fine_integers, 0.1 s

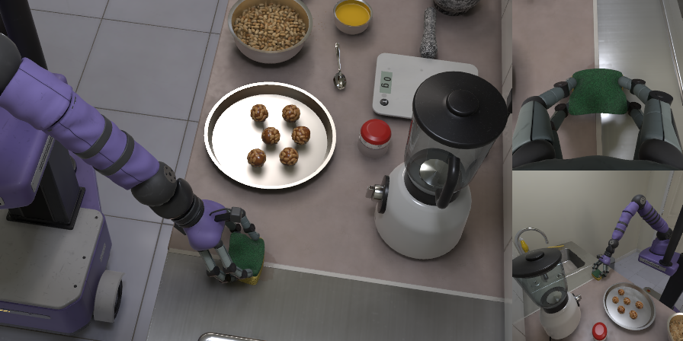R 212 609 866, 1 60 -80, 100 -1 1, 61, tips 19 -38 147, 18 38 147, -18 41 147, -18 -41 147. Camera 903 717 2213, -54 -7 -84, -16 99 2
21224,60938,86633,-18632,-18484,-6251,6050,1857,-3810,14680,1842,3840,14690,-1842,4126,14719,-1842,-4138,14698

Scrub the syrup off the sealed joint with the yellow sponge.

21169,56844,86498,-18640,-18525,-6172,4527,1844,-3451,14604,1842,3378,14665,-1842,3403,14692,-1842,-3530,14671
